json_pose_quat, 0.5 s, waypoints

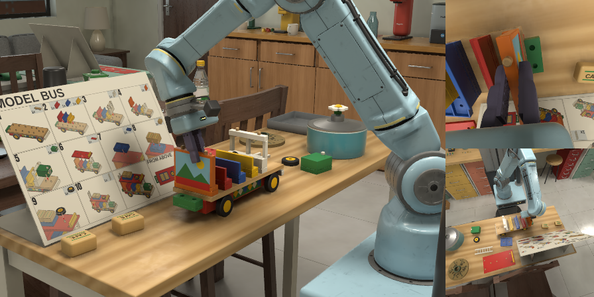R 467 149 139, -34 -1 -94, -3 100 0, 11. Camera -273 1010 485, 59 -76 -28, -79 -62 0
{"arm": {"position": [0.467, 0.149, 0.139], "rotation": [0.172, 0.014, -0.985, 0.004], "gripper": 0.011}}

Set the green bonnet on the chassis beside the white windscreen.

{"arm": {"position": [0.466, 0.151, 0.141], "gripper": 0.021}}
